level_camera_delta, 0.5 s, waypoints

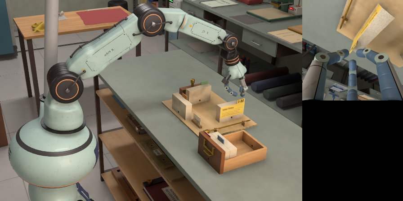R 381 763 1529, 31 95 7, -42 7 91, 20, tips 0 -18 146, 15 9 146, -16 9 146. Base. Camera 898, 0 47 89, 100 0 0

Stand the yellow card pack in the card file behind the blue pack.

R503531500500499500490t500506500i495497500m505497500 B500499500
